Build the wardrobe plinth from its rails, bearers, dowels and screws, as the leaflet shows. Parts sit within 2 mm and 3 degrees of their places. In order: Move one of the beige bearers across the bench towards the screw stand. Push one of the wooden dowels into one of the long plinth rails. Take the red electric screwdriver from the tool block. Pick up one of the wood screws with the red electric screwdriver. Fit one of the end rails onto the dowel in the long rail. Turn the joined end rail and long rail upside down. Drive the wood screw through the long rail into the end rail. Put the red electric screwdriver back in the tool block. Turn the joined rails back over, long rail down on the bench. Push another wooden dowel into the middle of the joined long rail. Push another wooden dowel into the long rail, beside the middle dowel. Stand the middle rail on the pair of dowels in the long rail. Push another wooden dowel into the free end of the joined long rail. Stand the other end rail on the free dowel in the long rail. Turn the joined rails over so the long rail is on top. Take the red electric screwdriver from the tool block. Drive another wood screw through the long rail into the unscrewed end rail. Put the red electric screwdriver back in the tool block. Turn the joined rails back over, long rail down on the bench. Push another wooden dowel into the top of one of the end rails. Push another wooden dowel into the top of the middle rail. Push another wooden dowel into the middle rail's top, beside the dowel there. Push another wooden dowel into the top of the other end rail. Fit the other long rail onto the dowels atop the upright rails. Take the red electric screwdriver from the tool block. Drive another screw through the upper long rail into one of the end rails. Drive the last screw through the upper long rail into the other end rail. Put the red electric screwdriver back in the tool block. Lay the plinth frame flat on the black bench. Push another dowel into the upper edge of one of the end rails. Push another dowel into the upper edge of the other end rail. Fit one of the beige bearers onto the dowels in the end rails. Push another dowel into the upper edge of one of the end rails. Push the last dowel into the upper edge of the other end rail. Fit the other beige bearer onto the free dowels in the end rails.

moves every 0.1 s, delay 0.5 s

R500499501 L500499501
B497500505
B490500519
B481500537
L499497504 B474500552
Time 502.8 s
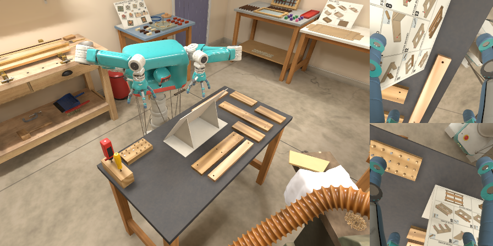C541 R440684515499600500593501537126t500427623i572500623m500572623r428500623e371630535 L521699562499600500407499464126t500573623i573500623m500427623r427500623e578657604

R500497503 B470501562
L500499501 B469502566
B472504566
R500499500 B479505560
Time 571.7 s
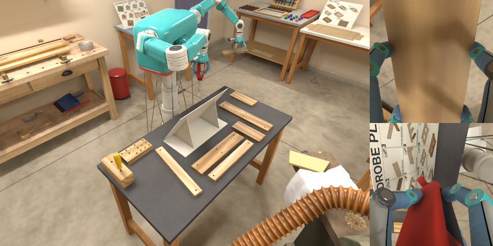C541 R522666556499600501490499599035t500477622i524500622m500525622r475500622e489613492 L620708739513599494424514564108t500561624i561500624m500439624r440500624e556612744

R498497501i457503465m498454461r545503460 L503480478501529485500i438505484m503558488r562505484
Ri457503465m498454461r545503460 L501482475503529484500i438505484m503558488r562506484
Ri457503465m498454461r545503460 L499485472504529483500i438505484m503557488r562506484
Ri457503465m498454461r545503460 L497489470505528482500i438505484m503557488r562506484
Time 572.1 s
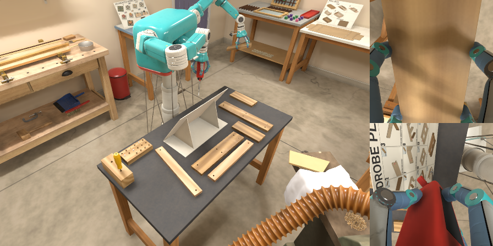C541 R522665557500600501489499599035t500477622i524500622m500525622r475500622e490613492 L626696733526595483464526590108t500561624i561500624m500439624r440500624e553605744

Ri457503465m498454461r545503460 L495491468505528481500i438505484m503557488r561506484
Ri457503465m498454461r545503460 L492493467506527480500i438505484m503557488r561506484
Ri457503465m498454461r545503460 L492494466507526479500i438505484m503557488r561506484
Ri457503465m498454461r545503460 L493495467508524480500i438505484m503557488r561506484
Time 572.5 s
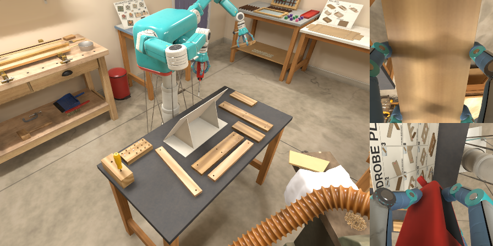C541 R522665557500600501489499599035t500476622i524500622m500525622r475500622e490613492 L627688721538587470518525595108t500561624i561500624m500439624r440500624e549598744

Ri457503465m498454461r545503460 L495497469508522481500i438505484m503557488r561506484
Ri457503465m498454461r545503460 L496498471508520482500i438506484m503557488r561506484
Ri457503465m498454461r545503460 L497497477506515485500i438506484m503557488r561506484
Ri457503465m498454461r545503460 L497497484505511488500i438506484m503557488r561506484
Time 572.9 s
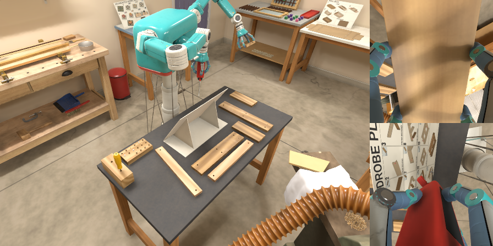C541 R522665557500600501489499599035t500476622i524500622m500525622r475500622e490613492 L625685706549577460559505581108t500561624i561500624m500439624r440500624e547596745

Ri457503465m498454461r545503460 L498498487505509490500i438506484m503557488r561506484
Ri457503465m498454461r545503460 L498499487504508491500i438506484m503557488r561506484
Ri457503465m498454461r545503460 L498499488504508491500i438506484m503557488r561506484
Ri457503465m498454462r545503460 L499499485505510488500i438506484m503557488r561506484
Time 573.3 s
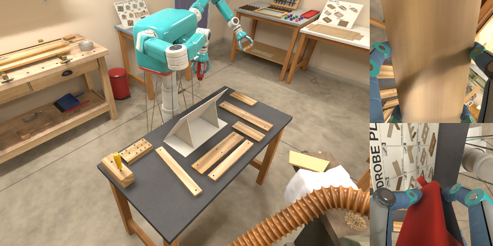C541 R522665557500600501489499599035t500476622i524500622m500525622r475500622e490613492 L624684694556569453577479561108t500561624i561500624m500439624r440500624e547600746

Ri457503465m498454462r545503460 L499500481507512484500i438506484m503557489r561506484
Ri457503465m498454461r545503460 L498500476508514481500i438506484m503557489r561506484
Ri457503465m498454461r545503460 L496502470510515479500i438506484m503557489r561506484
Ri457503465m498454461r545503460 L495504465512517476500i438506484m503556489r561506484
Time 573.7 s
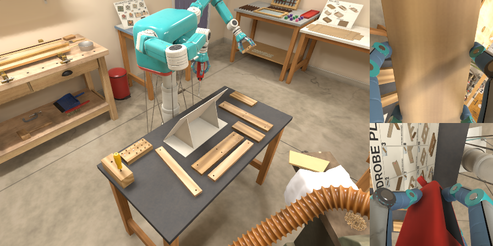C541 R522665557500600501489499599035t500476622i524500622m500525622r475500622e490613492 L623685689558565451580467551108t500561624i561500624m500439624r440500624e547602746

Ri457503465m498454461r545503460 L493506461512517474500i438506484m503556489r561506484e534508479
Ri457503465m498454461r545503460 L489509458512516474500i438506484m503556489r561506484e533517479
Ri457503465m498454461r545503460 L481514456513514473500i438506484m503556489r561506484e534526477
Ri457503465m498454461r545503460 L476515452514513472500i438506484m503556489r561506484e533535475
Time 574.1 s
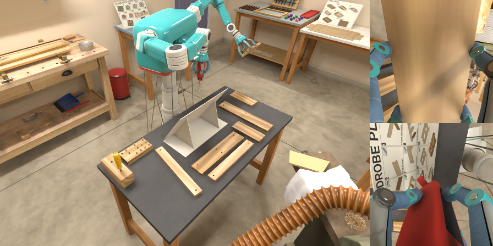C541 R522665557500600501489499599035t500476622i524500622m500525622r475500622e490613492 L622685678564553445574439528108t500560624i561500624m500439624r440500624e555603743

Ri457503465m498454461r545503460 L469519451514510474500i438506484m504556489r561506484e534543467
Ri457503465m498454461r545503460 L463523451513507475500i438506484m504556489r561506484e535549456
Ri457503465m498454461r545503460 L460524450512506475500i438506484m504556489r561506484e531556448
Ri457503465m498454461r545503460 L460524451512505476500i438506484m504556489r561506484e522559444
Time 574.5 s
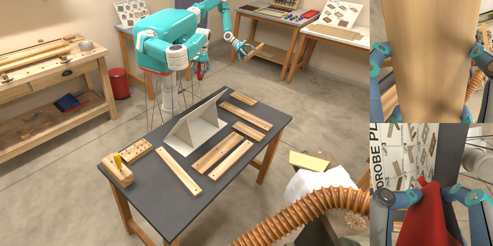C541 R522665557500600501489499599035t500476622i524500622m500525622r475500622e490613492 L618689660569538438547412498108t500560624i561500624m500439624r440500624e570610732

Ri457503465m498454461r545503460 L460524451512505476500i438506484m504556489r561506484e511561443
Ri457503465m498454461r545503460 L460524451512505476500i438506484m504556489r561507484e501559441
Ri457503465m498454461r545503460 L459524451512505476500i438506484m504556489r561507484e493555440
Ri457503465m498454461r545503460 L459524452512505477500i438506484m504556489r561507484e484552447
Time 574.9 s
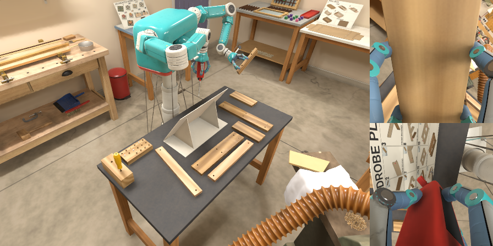C541 R522665557500600501489499599035t500476622i524500622m500525622r475500622e490613492 L603699638573524436510404475108t500560624i561500624m500439624r440500624e584631714

Ri457503465m498454461r545503460 L464527457510504480500i438506484m504556489r561507484e476550461
Ri457503465m498454461r545503460 L470530465509503483500i438506484m504556489r561507484
Ri457503465m498454461r545503460 L480530478506503489500i438506484m504556489r561507484
Ri457503465m498454461r545503460 L491527490503502495500i438506484m504556489r561507484
